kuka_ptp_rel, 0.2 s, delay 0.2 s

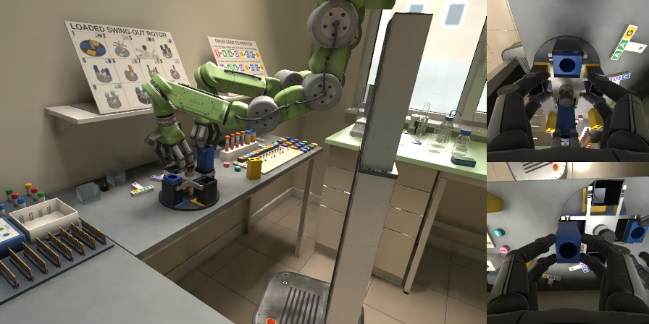R joints -40 9 62 29 43 -124 8, 468 131 176, 0 0 -100, 25 97 0, 33, tips 19 -24 146, 18 25 146, -18 25 146, -18 -24 146. L joints 17 0 50 54 71 -145 -150, 507 273 149, -5 -24 -97, 97 -25 1, 58, tips 18 37 146, 18 -37 147, -18 -37 146, -18 36 146. Torso joints 812. Base. Camera -13 1083 527, 31 -88 -35, -93 -35 7

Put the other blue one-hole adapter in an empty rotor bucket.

R: PTP_REL {A1 -0.01, A2 0.17, A3 -3.05, A4 0.59, A5 -2.04, A6 3.52, A7 -2.03}
R: GRIP(17.7)
L: GRIP(57.6)
